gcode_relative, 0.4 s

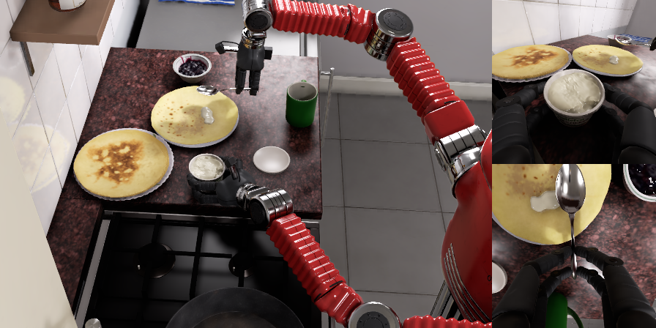R 461 -661 963, 10 -3 -99, -16 -99 2, 1, tips 19 -9 146, 18 8 146, -18 10 146, -18 -10 146. L 605 -403 930, 43 -83 -36, -89 -46 0, 74, tips 18 46 147, 18 -44 147, -18 -42 147, -18 42 147. Camera 754 622 2066, -16 -67 -73, -98 21 1

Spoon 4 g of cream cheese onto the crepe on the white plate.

T1 G91 G1 X13.5 Y14.6 Z19.9 A-6.4 B2.3 C11.1 S0.0
T2 G91 G1 X0.0 Y0.0 Z0.0 A0.0 B0.0 C0.0 S59.1
